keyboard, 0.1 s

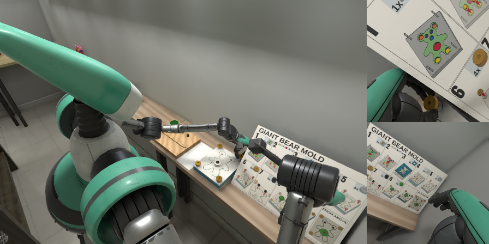R 250 441 258, 0 100 0, 83 0 55, 96, tips 15 -12 123, 21 106 124, 4 106 125, -13 107 122, -28 104 102. L 255 726 685, -1 100 0, -95 -1 -31, 20, tips 15 -30 124, 24 -65 125, 6 -65 125, -10 -43 56, -22 -41 51. Base. Camera 810, -2 60 80, 100 3 0

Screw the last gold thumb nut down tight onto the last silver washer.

L> d1 x15
